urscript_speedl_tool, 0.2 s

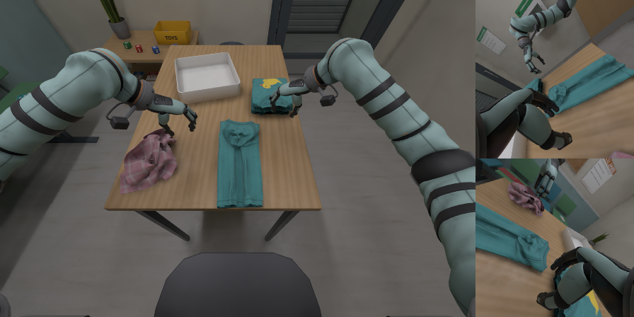R 139 383 414, -1 100 0, -88 -1 47, 44, tips 12 11 104, 18 68 105, 3 67 105. L -153 366 326, 0 100 -1, -92 0 -39, 41, tips 13 -13 104, 18 -66 105, 3 -66 105. Base. Head 0 48. Camera 1318, 0 84 54, 100 0 0

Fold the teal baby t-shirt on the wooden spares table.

speedl(in_tool([-0.002, 0.057, 0.037, -0.04, 0.12, 0.61]), a=5) # right
rq_move(116) # right
set_thumb([0.000, 0.000, 0.000]) # right
set_index([0.000, 0.000, 0.000]) # right
set_middle([0.000, 0.000, 0.000]) # right
speedl(in_tool([-0.067, -0.108, 0.045, 0.10, 0.08, -0.64]), a=5) # left
rq_move(116) # left
set_thumb([0.000, 0.000, 0.000]) # left
set_index([0.000, 0.000, 0.000]) # left
set_middle([0.000, 0.000, 0.000]) # left
set_base([0.000, 0.000, 0.00])
set_head([0.00, 0.00])
